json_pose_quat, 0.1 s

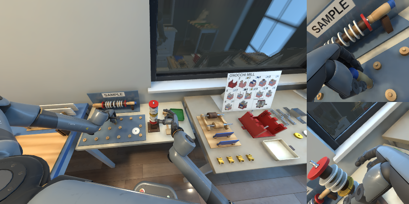R 494 16 201, 44 84 -33, 86 -50 -13, 49, tips 17 1 124, 28 91 125, 6 44 75, -13 40 67. L 508 370 57, 1 0 -100, -94 -35 -1, 18, tips 18 -29 123, 25 -64 124, 6 -64 124, -14 -43 56. Head 8 47. Camera 129 12 715, 67 10 -73, 15 -99 0
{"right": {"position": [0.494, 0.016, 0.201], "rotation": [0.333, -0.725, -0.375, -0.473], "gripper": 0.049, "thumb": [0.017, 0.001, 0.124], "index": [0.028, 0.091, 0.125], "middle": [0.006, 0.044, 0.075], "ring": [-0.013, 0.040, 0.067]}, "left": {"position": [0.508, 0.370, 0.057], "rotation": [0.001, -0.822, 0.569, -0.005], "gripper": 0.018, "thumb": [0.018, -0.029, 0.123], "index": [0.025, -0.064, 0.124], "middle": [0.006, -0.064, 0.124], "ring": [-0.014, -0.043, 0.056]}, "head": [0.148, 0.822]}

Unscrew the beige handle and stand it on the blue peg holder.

{"right": {"position": [0.497, 0.020, 0.201], "thumb": [0.017, 0.002, 0.124], "index": [0.027, 0.091, 0.125], "ring": [-0.013, 0.041, 0.066]}, "left": {"gripper": 0.004, "thumb": [0.020, -0.043, 0.119], "index": [0.024, -0.057, 0.122], "middle": [0.006, -0.057, 0.121], "ring": [-0.013, -0.043, 0.056]}}
